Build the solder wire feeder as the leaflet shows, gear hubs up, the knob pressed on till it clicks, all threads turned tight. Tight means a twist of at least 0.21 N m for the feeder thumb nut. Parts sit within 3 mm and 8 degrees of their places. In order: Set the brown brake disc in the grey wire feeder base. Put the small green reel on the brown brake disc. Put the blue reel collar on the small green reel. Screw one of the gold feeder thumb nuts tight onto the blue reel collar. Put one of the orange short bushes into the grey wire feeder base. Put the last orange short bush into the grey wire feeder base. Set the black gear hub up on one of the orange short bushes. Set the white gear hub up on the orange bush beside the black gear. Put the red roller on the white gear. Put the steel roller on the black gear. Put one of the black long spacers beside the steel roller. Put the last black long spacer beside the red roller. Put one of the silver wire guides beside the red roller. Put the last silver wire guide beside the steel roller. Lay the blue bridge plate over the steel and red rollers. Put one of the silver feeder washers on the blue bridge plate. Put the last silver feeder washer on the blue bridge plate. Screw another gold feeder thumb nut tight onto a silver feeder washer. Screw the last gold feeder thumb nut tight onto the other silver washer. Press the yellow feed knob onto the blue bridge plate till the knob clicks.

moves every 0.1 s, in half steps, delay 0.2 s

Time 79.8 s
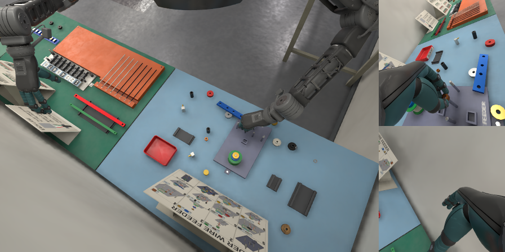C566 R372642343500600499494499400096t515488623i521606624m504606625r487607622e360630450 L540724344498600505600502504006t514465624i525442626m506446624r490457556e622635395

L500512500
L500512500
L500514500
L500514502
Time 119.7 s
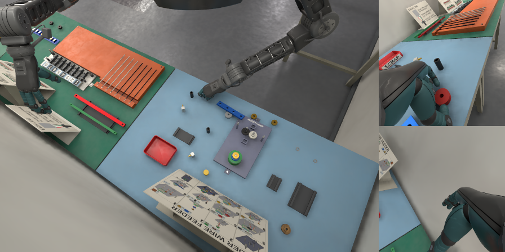C566 R372642343500600499494499400096t515488623i521606624m504606625r487607622e360630449 L501745401494598520596500529028t516483606i517423607m506457574r490459566e605661421

L500512500
L500510500
L500500500
hold
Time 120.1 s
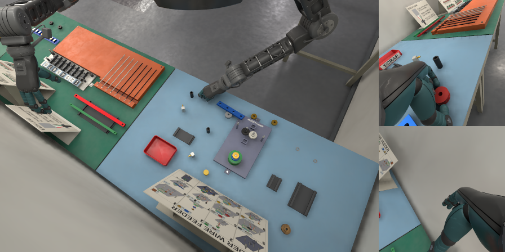C566 R372642343500600499494499400096t515488623i521606624m504606625r487607622e360630449 L501746401494598520596500529028t516483606i517423607m506457574r490459566e605661421

hold
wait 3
Lt501495500i500505500
hold
Li500505500
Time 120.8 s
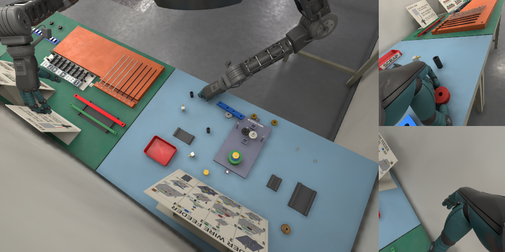C566 R372642343500600499494499400096t515488623i521606624m504606625r487607622e360630449 L500746401494598520596500529028t516483606i517423607m506457574r490459566e605661421

Lt500498500i500505500
Li500505500
Lt500499500i500505500
Lt500500499i500502499
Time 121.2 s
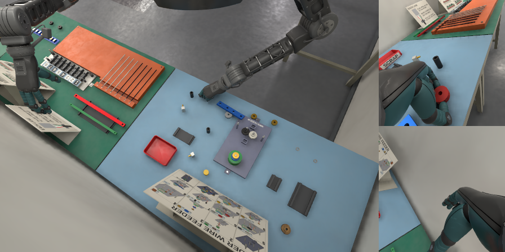C566 R372642343500600499494499400096t515488623i521606624m504606625r487607622e360630449 L501746401494598520596500529019t516478607i517431608m506457574r490459566e605661421

Lt500495498i501506497m500500497r500500498
Lt501490497i502510496r500500497
Lt501490497i502510496m500500497
L502492500t501488496i502513495m500500497r500500497
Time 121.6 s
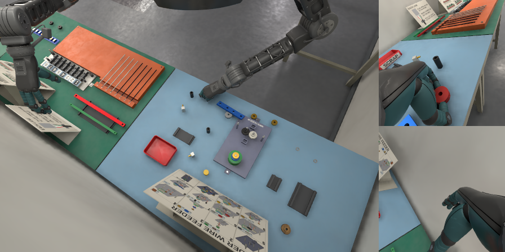C566 R372642343500600499494499400096t515488623i521606624m504606625r487607622e360630449 L501746401494598520596500529018t516477606i517432607m506457572r490459565e605661421

L504472496t501487496m500500497r500500497
L511450485500502500500m500500497
L528432463500506500500m500500497r500500497
L545428440500508500500
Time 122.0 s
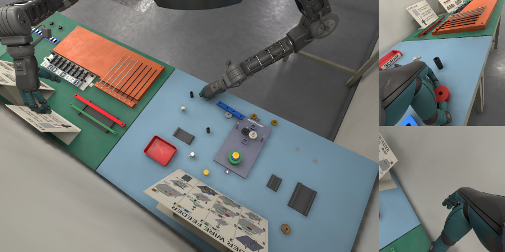C566 R372642343500600499494499400096t515488623i521606624m504606625r487607622e360630449 L501741400494598520596500529017t517476607i517432608m506456568r490459560e607659420

L558436423500506500500m500500497r500499497
L562450415500506500500
L566462411500506500500
L571470407500506500500m500499498r500499499
